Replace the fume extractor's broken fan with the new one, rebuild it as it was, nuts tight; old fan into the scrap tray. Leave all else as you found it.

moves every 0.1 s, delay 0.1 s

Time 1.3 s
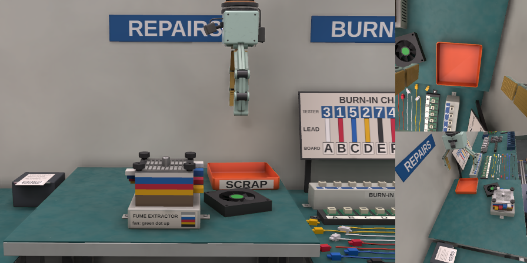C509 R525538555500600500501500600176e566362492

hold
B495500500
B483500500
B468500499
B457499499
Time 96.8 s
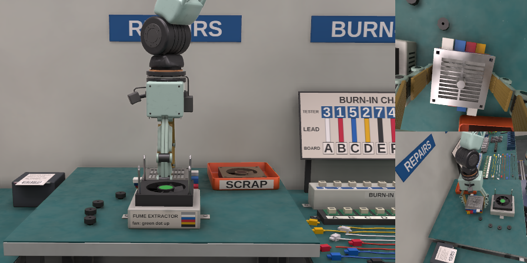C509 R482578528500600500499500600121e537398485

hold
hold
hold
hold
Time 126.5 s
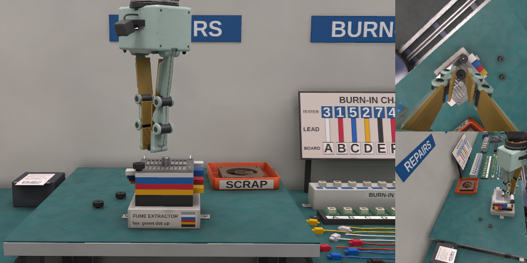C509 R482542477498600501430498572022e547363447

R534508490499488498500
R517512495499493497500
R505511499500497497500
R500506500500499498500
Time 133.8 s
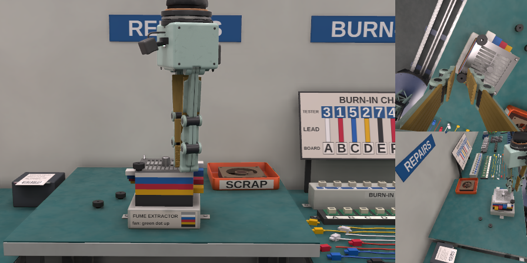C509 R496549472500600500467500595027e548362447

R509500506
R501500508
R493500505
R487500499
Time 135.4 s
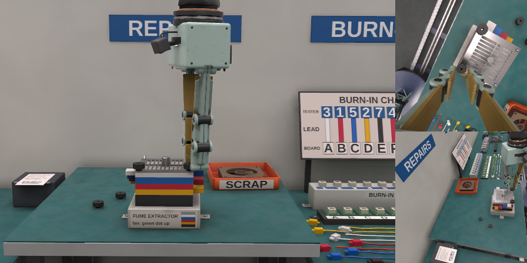C509 R499549475499600500467500594028e550361449

R491500496
R495501496
R499501497
hold
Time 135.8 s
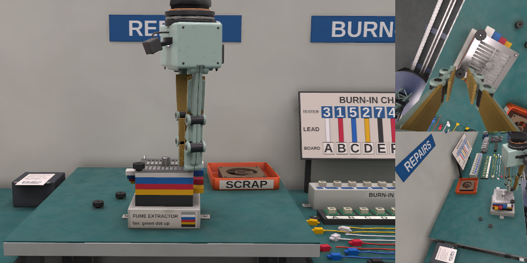C509 R497549474500600500467500594027e549362448

hold
hold
R500500500500500500490
hold
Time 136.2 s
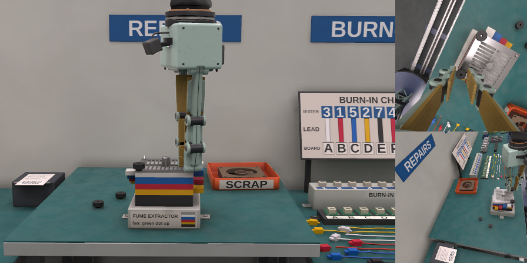C509 R497549473500600500467500595028e549362448

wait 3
R500500500500500500496
hold
hold
R500500500500516500500
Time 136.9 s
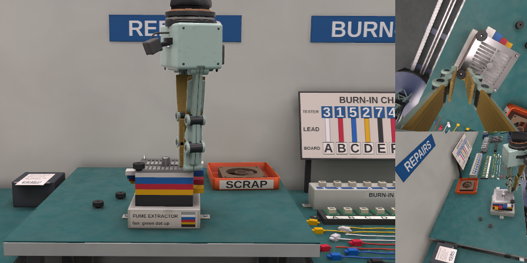C509 R497549473500600500467500594021e549362448

R500500500500533500500
R500500500500540500500
R500500500500540500500
R500500500500540500500
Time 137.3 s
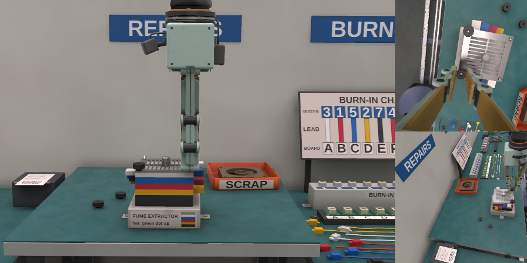C509 R497549473500600500505500600021e549362448

R500500500500540500500
R500500500500541500500
R500500500500541500500
R500500500500541500500
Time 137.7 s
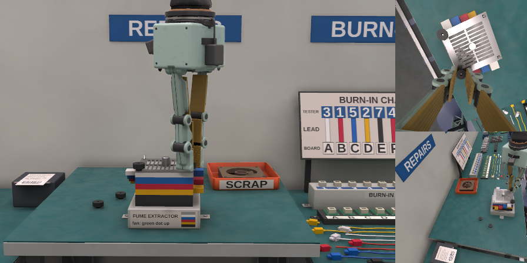C509 R497549473500600500559500581021e549362448

R500500500500539500500
R500500501500526500500
hold
hold
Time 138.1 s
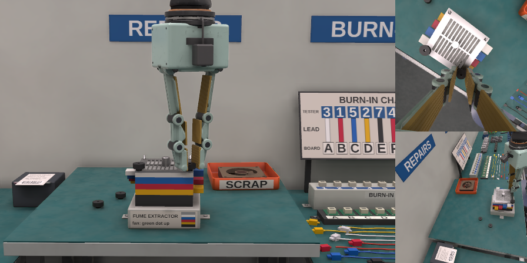C509 R497549473500600500590500544021e548362447

hold
R500500500500502500511
hold
hold
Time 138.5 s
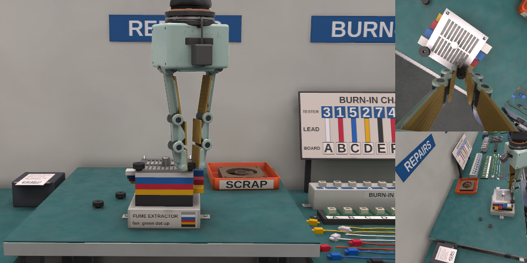C509 R497549473500600500591500542022e549362448

hold
hold
hold
R499489501500498500500
R497479504500495500500
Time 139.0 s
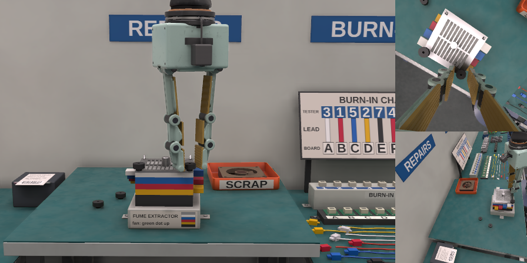C509 R497549473500600500591500541032e549362448

R488480514500490500500
R477490525500486500500
R471498531499483500500
R470500533500483500500
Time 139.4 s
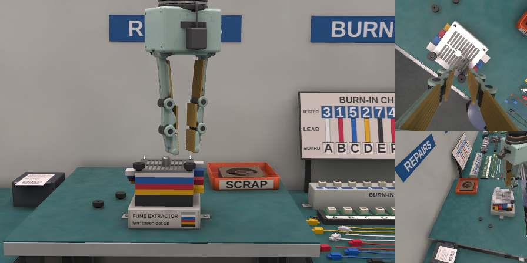C509 R492542479500600500585500553032e551360448

R470501533501483500500
R469501533501483501500
R470500533501482501500
R470501533501482501500
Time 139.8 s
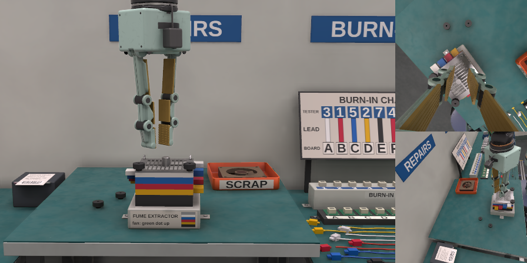C509 R479542492501600499568500573032e545369456

R470501532501483502500
R471502532501483502500
R472507531501483502500
R474517528501483501500
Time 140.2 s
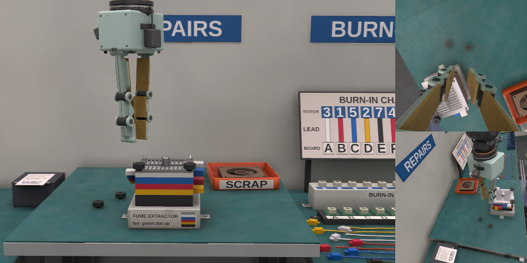C509 R466542506501600499547501588032e540378463

R482529521502483502500
R489538511502483502500
R496543504502483502500
R499544501501484502500
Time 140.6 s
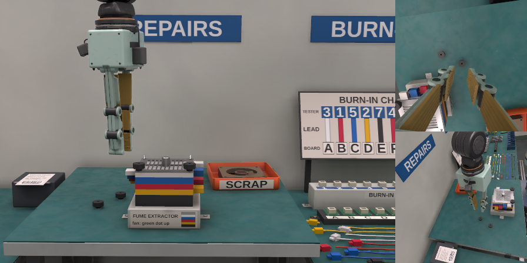C509 R458553515501600499523501597032e532391470

R500537499501486502500
R500527499501489502500
R501515499501494501500
hold
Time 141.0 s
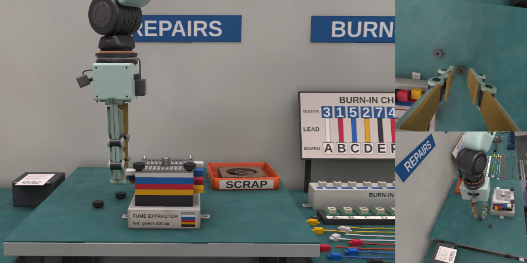C509 R457569516500600499501501600032e527400473

hold
hold
R499509500
R499517500
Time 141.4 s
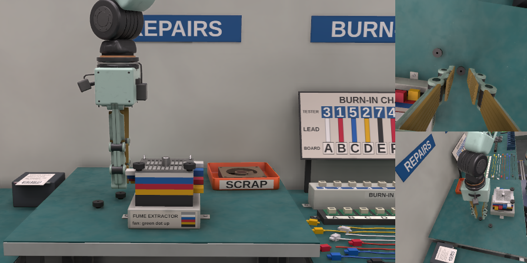C509 R457570516500600500500500600032e527401473

R500518500
R500511499
R500504499
hold
